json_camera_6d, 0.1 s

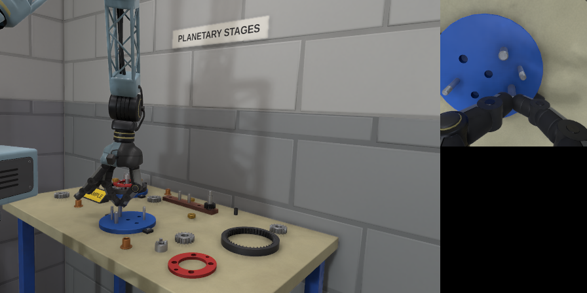R -300 158 976, -10 99 13, -99 -12 10, 0, tips 0 -12 176, 30 115 165, 0 7 177, -30 115 166. Base. Camera 348, 5 -99 -11
{"arm": {"position": [-0.300, 0.158, 0.976], "rotation": [-0.116, 0.114, -0.987, -0.988, -0.118, 0.102], "gripper": 0.000, "thumb": [0.000, -0.012, 0.176], "index": [0.030, 0.115, 0.165], "middle": [0.000, 0.007, 0.177], "ring": [-0.030, 0.115, 0.166]}, "base": [0.000, 0.000, 0.000]}

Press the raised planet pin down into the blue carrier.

{"arm": {"position": [-0.301, 0.170, 0.977], "rotation": [-0.117, 0.113, -0.987, -0.988, -0.118, 0.103], "gripper": 0.001, "thumb": [0.000, -0.006, 0.174], "index": [0.030, 0.117, 0.164], "middle": [0.000, 0.000, 0.175], "ring": [-0.030, 0.117, 0.163]}, "base": [0.000, 0.000, 0.000]}
